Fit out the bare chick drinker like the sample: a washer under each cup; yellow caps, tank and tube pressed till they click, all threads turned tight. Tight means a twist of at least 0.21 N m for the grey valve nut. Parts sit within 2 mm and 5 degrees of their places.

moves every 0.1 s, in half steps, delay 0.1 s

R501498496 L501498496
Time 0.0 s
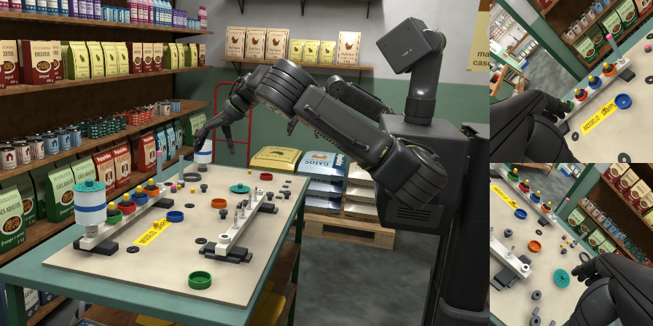C516 R555577627500600500403500526081t513490603i518589604m503590605r489590602l476588586e644567618 L480574545500600500597500474081t513510603i518411604m503410605r489410602l476412586e518521464

Lm500501500
Li498500500m500516499r500509501l500502501
Li497500500m500537488r500536496l502520506
Li496500500m501546468r502553473l505545497
Li497500500m502534464r502542457l506551473
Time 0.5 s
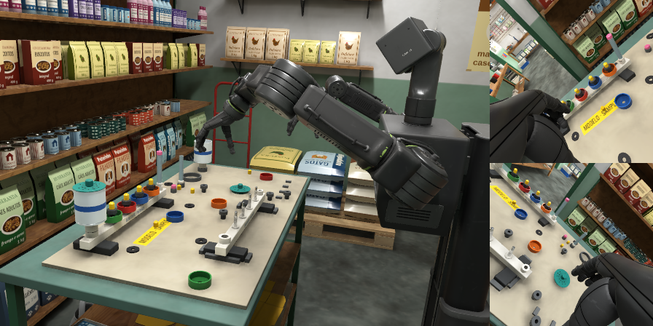C516 R555577626500600500403500526081t513490603i518589604m503590605r489590602l476588586e644567618 L480574545500600500597500474068t513510603i515411604m504449591r489449595l479436591e518521464

Lm501514475r502518463l503530461
Ll502509470
Lm500501495l500500489
Lm500500496r500500496l500500496
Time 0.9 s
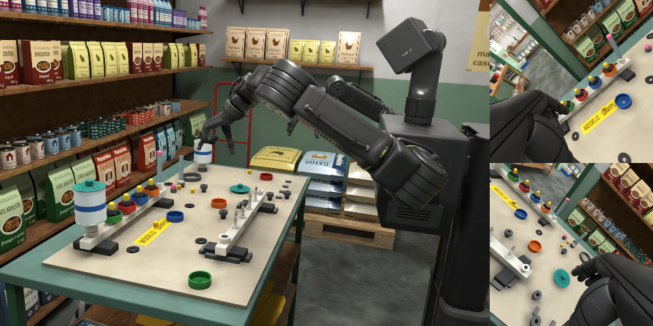C516 R555577626500600500403500526081t513490603i518589604m503590605r489590602l476588586e644567618 L480574545500600500597500474061t513511603i513411604m505463566r491467559l482468553e518521464

L501510496502500501500t500494501i500505501
L497526497503500499500t500491500i500511498
L493554495507498498500t500489495i500512493
L490580494510498497500t500487488i500512487
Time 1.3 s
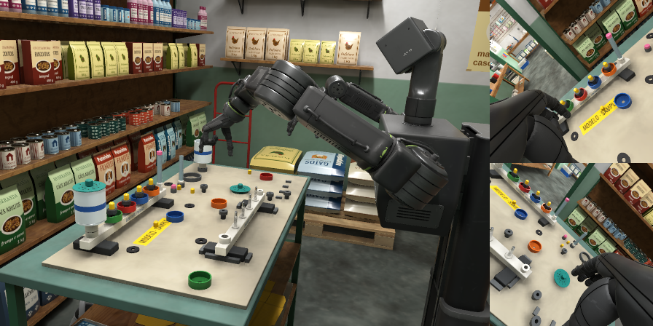C516 R555577626500600500403500526081t513490603i518589604m503590605r489590602l476588586e644567618 L480577545501600501597500474045t513501603i513423602m505463563r491467556l482468551e517523463

L486602492511496498500t501486492i500509496m500500499l501500499e475546497
L484618492511496498500t501479496i502519496m500500497r500499498l501499498e475554499
L482626491511496498500t500500497i500500497m501500500r500499500l501500500e474562501
L483630489514496497500t500497498i500503498m501500500r500499500l500499500e471574497
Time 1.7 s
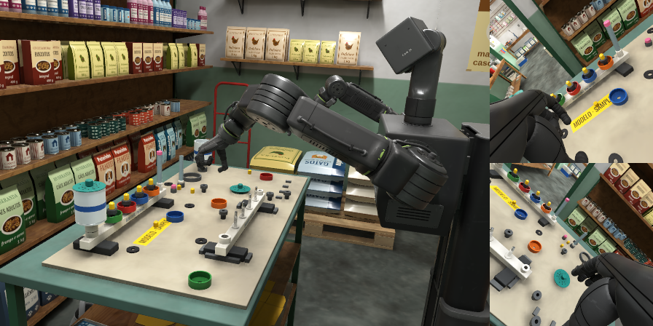C516 R555577626500600500403500526081t513490603i518589604m503590605r489590602l476588586e644566618 L477595544502600507597500477020t513483595i514439594m505463561r492466555l482467549e513531463

L483632489514498497500t500505496i499494497m500500501r500500501l500500501e468596490
L483630489514496497500t499505497i499495498
L483628489513496499500t499506498e476608491
L484620492513496499500e483606489
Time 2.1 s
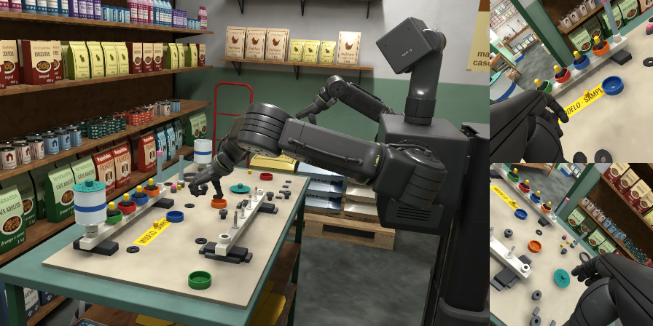C516 R555577626500600500403500526081t513490603i518589604m503590605r489590602l476588586e644567618 L474616543504599514598500478030t513490591i513431591m505463562r492466555l482467550e508546461

R503498499 L486604492511498498500t500501500
L490584494509498499500
L494556493506498500500
L498530495
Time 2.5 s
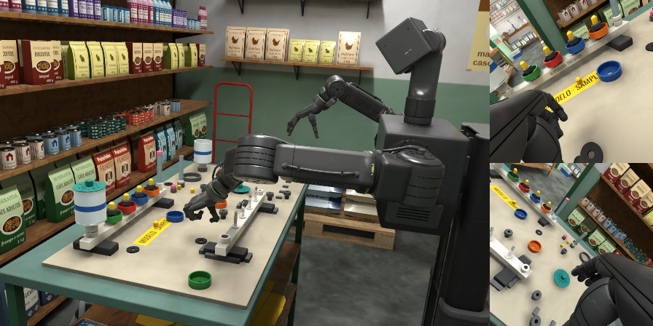C516 R555577627500600500403500526081t513490603i518589604m503590605r489590602l476588586e644567618 L472631543504598520598500480032t513491591i513430591m505463562r492466555l482467550e507559460

hold
hold
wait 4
L503496497
hold
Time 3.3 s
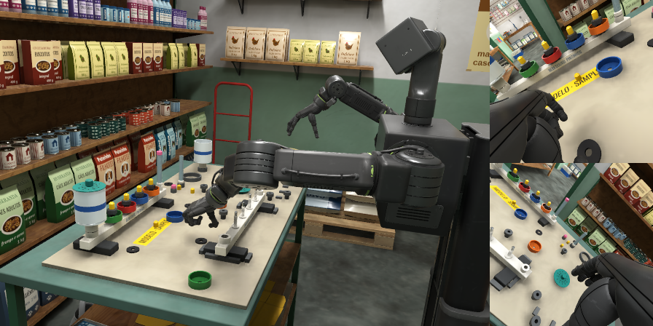C516 R555577627500600500403500526081t513490603i518589604m503590605r489590602l476588586e644567618 L471633542504598520598500480032t513491591i513430591m505463562r492466555l482467550e507560460

hold
hold
L501502496
L501516496
L502536494501500498500
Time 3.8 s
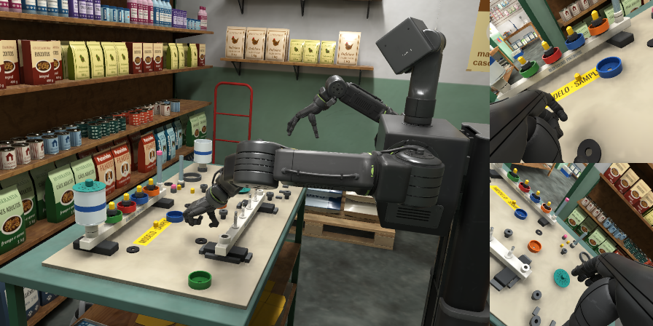C516 R555577627500600500403500526081t513490603i518589604m503590605r489590602l476588586e644567618 L472633542504598520598500480032t513491591i513430591m505463562r492466555l482467550e507560460

L503548497
L501552496
L503544497
L501532496e503518508
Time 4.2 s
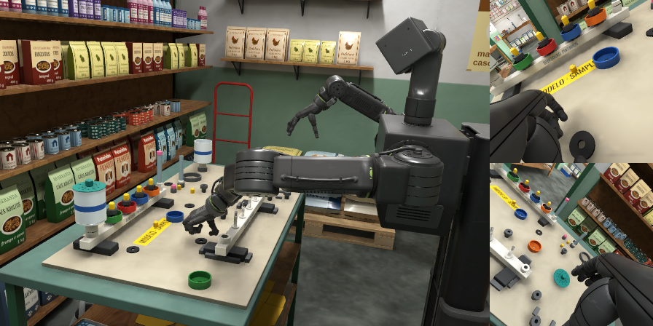C516 R555577627500600500403500526081t513490603i518589604m503590605r489590602l476588586e644567618 L472641542505598520598499480032t513491591i513430591m505463562r492466555l482467550e507566461

L503518497
hold
hold
hold
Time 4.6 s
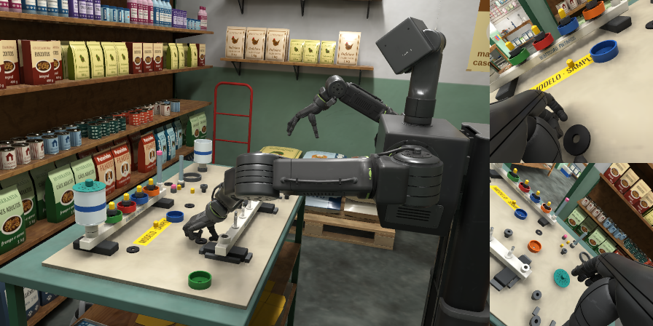C516 R555577627500600500403500526081t513490603i518589604m503590605r489590602l476588586e644567618 L472644542505598521598500480032t513491591i513430591m505463562r492466555l482467550e507567461

hold
L501502498
L501506498499500502500
L501508498
L501508498e502518501
L501508498e503522499
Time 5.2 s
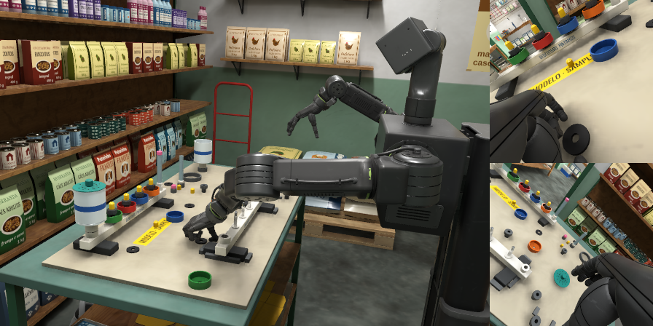C516 R555577627500600500403500526081t513490603i518589604m503590605r489590602l476588586e644567618 L472645542504598520598500480032t513491591i513430591m505463562r492466555l482467550e508568462

L501508498e503524493
L501508496
L501498498e500500504
L501498498e500496504
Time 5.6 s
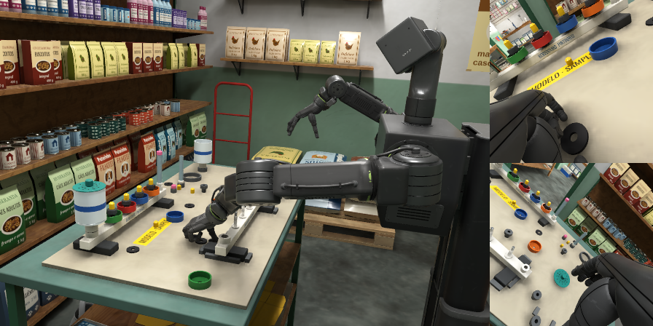C516 R555577626500600500403500526081t513490603i518589604m503590605r489590602l476588586e644567618 L472646542504598520598500480032t513491591i513430591m505463562r492466555l482467550e508570461

hold
hold
hold
hold
Li500501500
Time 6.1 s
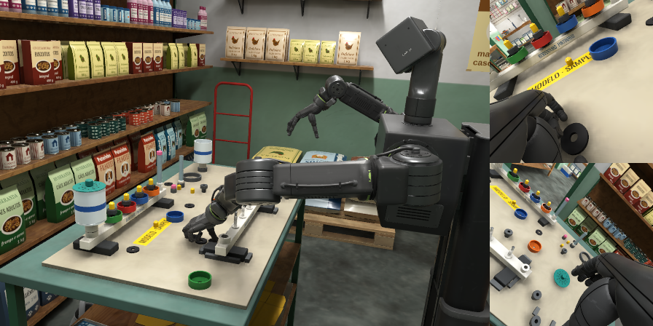C516 R555577627500600500403500526081t513490603i518589604m503590605r489590602l476588586e644566618 L472645542504598520598500480032t513491591i513430591m505463562r492466555l482467550e508570461

Lt500495500i500505500
Li501505500
Li501505500
L501498496502502501500t501496500i501505500
Li501505500
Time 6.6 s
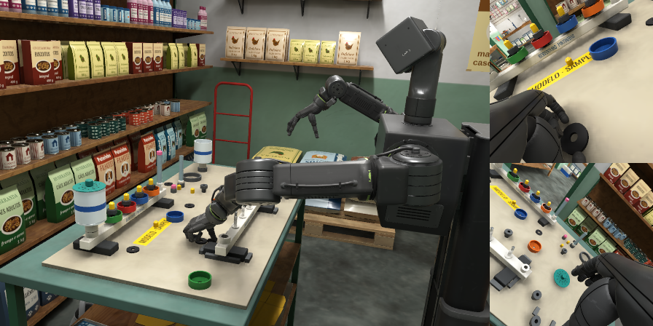C516 R555577627500600500403500526081t513490603i518589604m503590605r489590602l476588586e644566618 L472646542504598520598500480024t513486591i514436591m505463562r492466555l482467550e508570461

Li500505500
L501498498500502500500t500498499i500505500
Lt500498499i500505500
Li500501500
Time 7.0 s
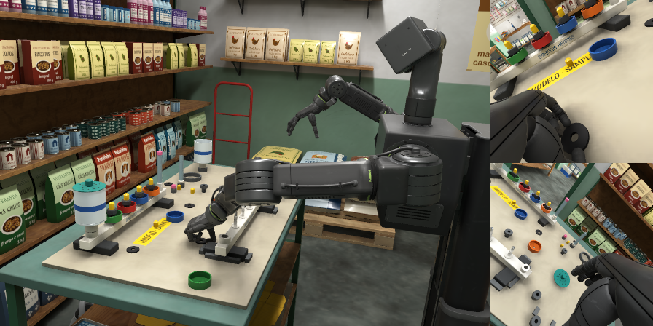C516 R555577627500600500403500526081t513490603i518589604m503590605r489590602l476588586e644566618 L472645542504598521598500479019t514484591i514442592m505463562r492466555l482467550e508570461

Li500502499l500500499
L503500497500502500500t500497499i501504498m500500497r500500497l500500498
Li501505498
L501490496t500496499i501506498l501500498
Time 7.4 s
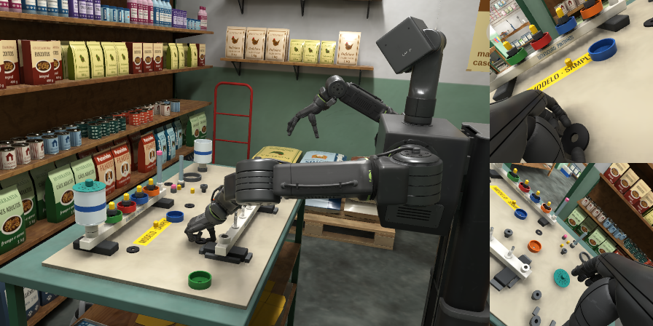C516 R555577627500600500403500526081t513490603i518589604m503590605r489590602l476588586e644566618 L472645542504598520598500478018t514483591i514441592m505463560r492466554l482467549e508570461

L501478498m500500497r500500498l501500498
L503452499r500500498
L507426498m500500497r500500498l500500498
L518398498e492436482
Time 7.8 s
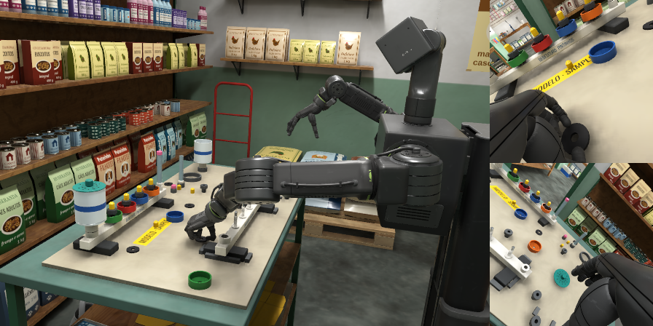C516 R555577627500600500403500526081t513490603i518589604m503590605r489590602l476588586e644566618 L472641542504598520597500478018t514482591i514442592m505463557r492466551l483467547e507566459

L531382497m500500498r500499498l500500498e495426479
L558384499e498424482
L584396500e501432485
L603424501e503448493
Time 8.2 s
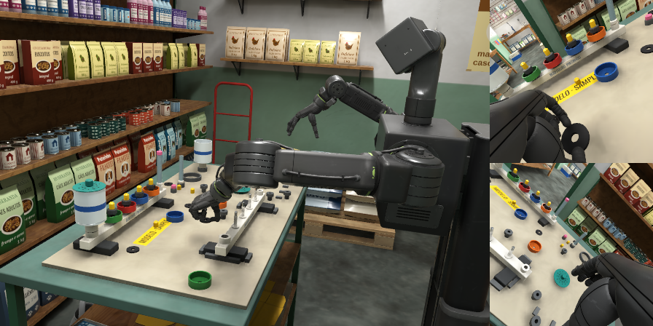C516 R555577627500600500403500526081t513490603i518589604m503590605r489590602l476588586e644566618 L477624542504598521598501478018t514482591i514442592m505463555r492465549l482467545e506555456

L609450501r500499499l500499499e504462501
L594480502501502498500e503484510
L570504501e501498509
L541512499
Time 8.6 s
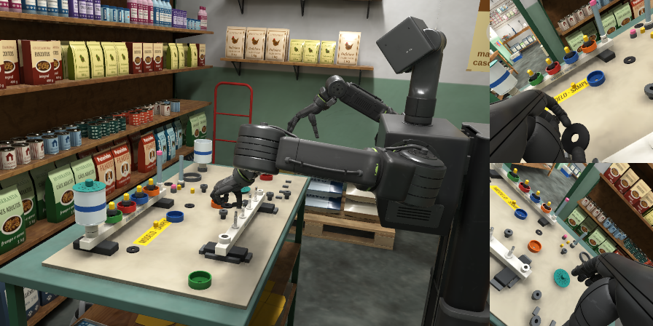C516 R555577627500600500403500526081t513490603i518589604m503590605r489590602l476588586e644566618 L493616543504598521597501478018t514482591i514442592m505463555r492465548l482466544e507550456

hold
hold
L503500497
hold
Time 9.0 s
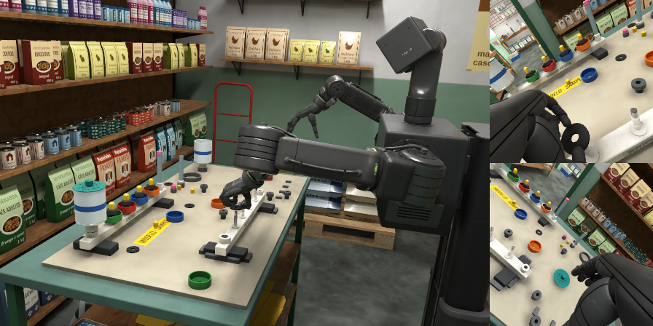C516 R555577627500600500403500526081t513490603i518589604m503590605r489590602l476588586e644566618 L497618543505598521597500477018t514482591i514442592m505463555r492465548l482466544e507551456

hold
L501502498
L501506496
L500512496
L501520496
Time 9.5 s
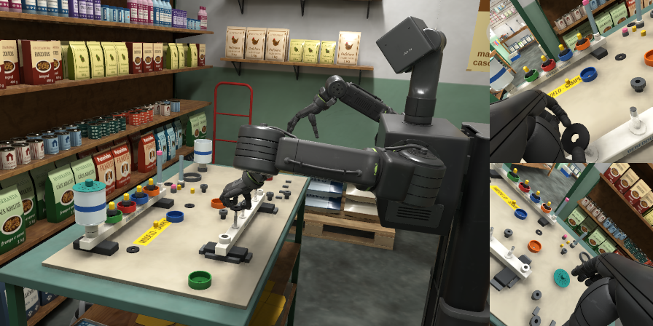C516 R555577627500600500403500526081t513490603i518589604m503590605r489590602l476588586e644566618 L497618543505598521597500477018t514482591i514442592m505463555r492465548l482466544e507551457

L501534496
L501546498
L501556498
L501558498e501536515
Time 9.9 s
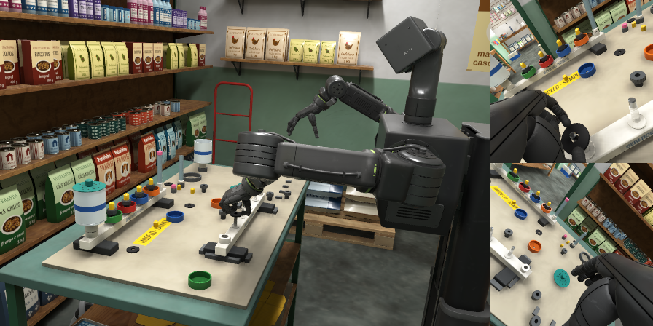C516 R555577627500600500403500526081t513490603i518589604m503590605r489590602l476588586e644566618 L496625543505598521597500477018t514482591i514442592m505463555r492465548l482466544e507556457

L503548497e500528511
L503532497e501516509
hold
hold
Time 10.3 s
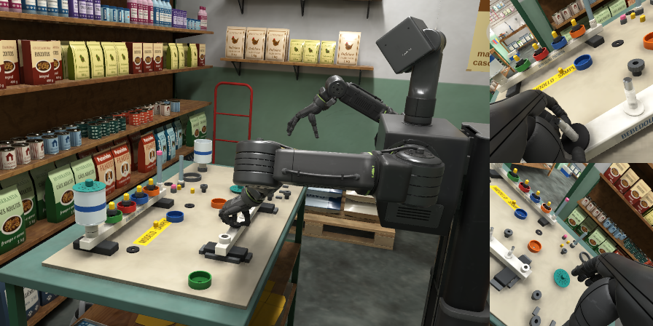C516 R555577627500600500403500526081t513490603i518589604m503590605r489590602l476588586e644566618 L497632543505598521597500477018t514482591i514442592m505463555r492465548l482466544e507559459

L501500498
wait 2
Lt500497499i501505499
Lt500499500i500502500
Lt500501500i500499500
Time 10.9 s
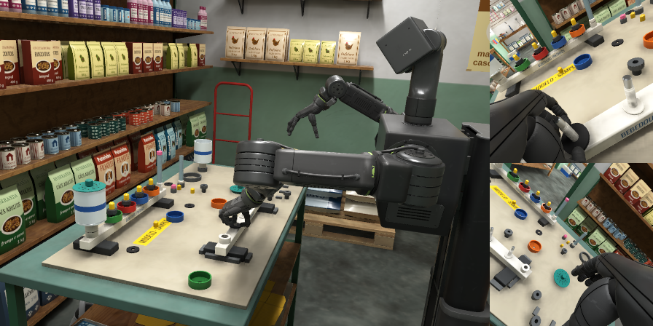C516 R555577627500600500403500526081t513490603i518589604m503590605r489590602l476588586e644566618 L497632543505598521597500477018t514482591i514441592m505463555r492465548l482466544e507559459

L501498498500502500500t500502500i500498500
L501492498t500503500i500497500
L501482496t499504500i499495500m500500502r500500501l500500501
L503464497t498505500i499493500m500501504r500502503
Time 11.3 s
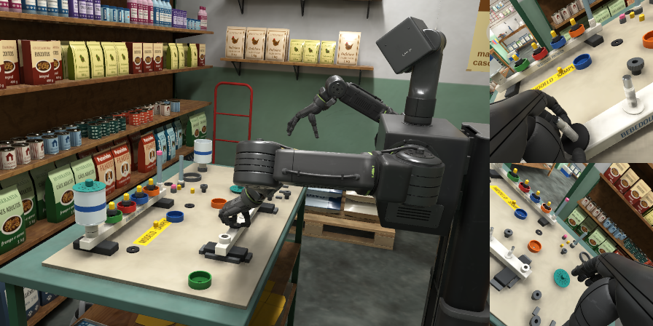C516 R555577627500600500403500526081t513490603i518589604m503590605r489590602l476588586e644566618 L496631543505598521597500476021t514485591i514439592m505463555r492465548l482466544e507559458

L500448494m500500505l500501504
L493446478497508501500t499502499m500500505r500502503l500500503
L485454456495516502500r500500502l500500502e499458452
L474472423492524503500t501500499m500500502r500500502l500500501e500462423
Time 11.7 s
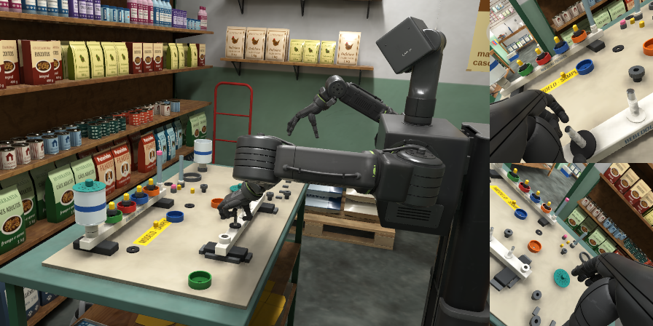C516 R555577627500600500403500526081t513490603i518589604m503590605r489590602l476588586e644566618 L496624541505598520597500474028t512489591i513433592m505463561r492467552l482466547e506554454

L466490399490530505500t501500500r500500502l500500501e503470403
L460504382488532504500l500500501e508480390
L458510376488534504500r500499502l501501502e515482388
L458512375489536506500e522484386
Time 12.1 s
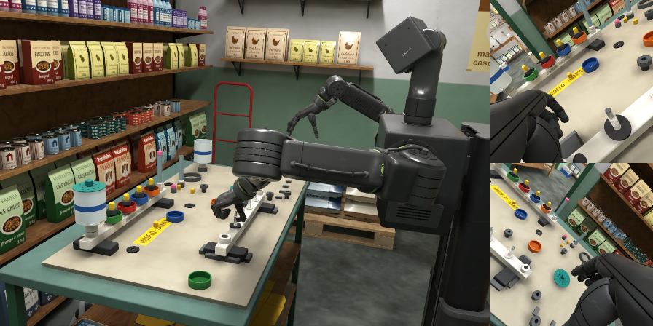C516 R555577626500600500403500526081t513490603i518589604m503590605r489590602l476588586e644566618 L490623526506599513591500459028t513489591i513433592m505463562r492467554l482467548e507549437

L458510375489536506500e528484393
L458510375489536506500e534496391
L458510376489534506500e538506397
L460510382491534507500e541518400
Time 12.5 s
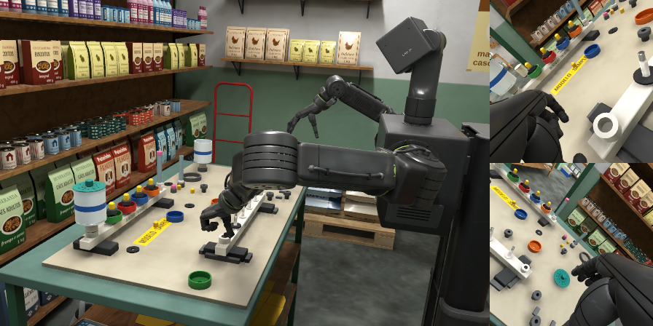C516 R555577627500600500403500526081t513490603i518589604m503590605r489590602l476588586e644566618 L482625503504600506580500440028t513489591i513433592m505463562r492466555l482468550e512548419

L463510389491530507500e543524411
L470508407493526508500e539524427
L476508429493520506500e528518451
L485502456
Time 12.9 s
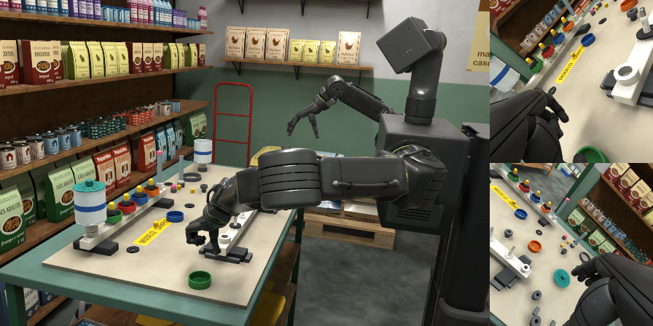C516 R555577626500600500403500526081t513490603i518589604m503590605r489590602l476588586e644567619 L477626489501600502571500429028t513489591i513433592m505463562r492466555l482468550e519552406

hold
hold
hold
hold
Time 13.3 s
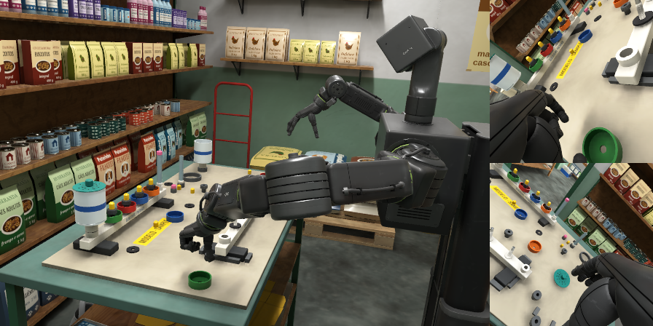C516 R555577627500600500403500526081t513490603i518589604m503590605r489590602l476588586e645566618 L476627485500600500568500427028t513489591i513433592m505463562r492466555l482468550e520552405

hold
Lt500501503i500497504m500500504
Lt502507509i501490510m499496519
Lt501514513i503483512m499479536
Lt499518509i504483507m500459536
